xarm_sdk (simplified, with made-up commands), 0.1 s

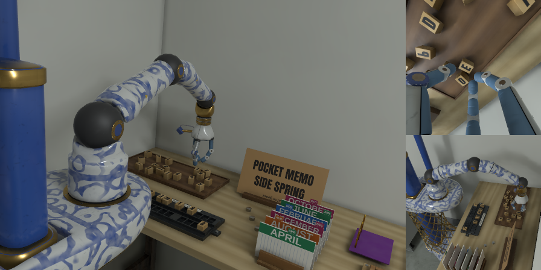R 680 65 71, 1 0 -100, 99 12 1, 26, tips 0 -43 147, 9 5 147, -9 5 147. Base. Camera -536 -602 611, 84 46 -30, 51 -86 10
arm.set_servo_cartesian([679.7, 65.3, 70.9, 179.5, 0.3, 97.1])
arm.set_gripper_position(158)
arm.move_thumb(0.0, -43.3, 146.7)
arm.move_index(8.6, 5.3, 147.1)
arm.move_middle(-9.1, 4.8, 146.6)
base.move(0.0, 0.0, 0.0)

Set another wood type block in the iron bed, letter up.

arm.set_servo_cartesian([679.8, 65.4, 64.6, 179.5, 0.3, 97.1])
arm.move_thumb(0.0, -43.6, 146.7)
arm.move_index(8.5, 5.4, 147.1)
arm.move_middle(-9.2, 5.2, 146.4)
base.move(-0.1, 0.1, 0.0)
